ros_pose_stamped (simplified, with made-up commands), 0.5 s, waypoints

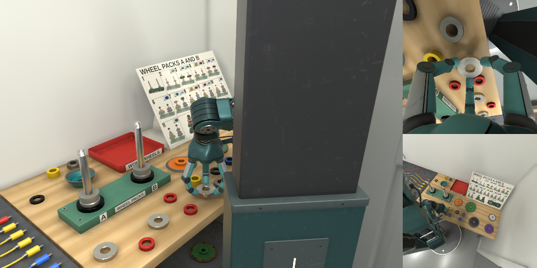R 136 134 38, 0 0 -100, -100 7 0, 46, tips 0 -31 152, 27 16 152, -27 16 152. Base. Camera -628 198 541, 91 -6 -41, -7 -100 -1
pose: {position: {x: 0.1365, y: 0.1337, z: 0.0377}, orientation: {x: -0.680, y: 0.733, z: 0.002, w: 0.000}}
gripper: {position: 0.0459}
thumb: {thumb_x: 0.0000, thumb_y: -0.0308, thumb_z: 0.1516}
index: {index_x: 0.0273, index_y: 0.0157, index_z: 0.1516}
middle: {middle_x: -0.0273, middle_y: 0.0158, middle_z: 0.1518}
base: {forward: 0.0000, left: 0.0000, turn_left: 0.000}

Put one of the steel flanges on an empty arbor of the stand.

pose: {position: {x: 0.1913, y: 0.2210, z: 0.2144}, orientation: {x: -0.806, y: 0.591, z: -0.002, w: -0.003}}
gripper: {position: 0.0310}
thumb: {thumb_x: 0.0000, thumb_y: -0.0159, thumb_z: 0.1459}
index: {index_x: 0.0081, index_y: 0.0042, index_z: 0.1430}
middle: {middle_x: -0.0071, middle_y: 0.0042, middle_z: 0.1431}
base: {forward: 0.0002, left: 0.0000, turn_left: 0.000}
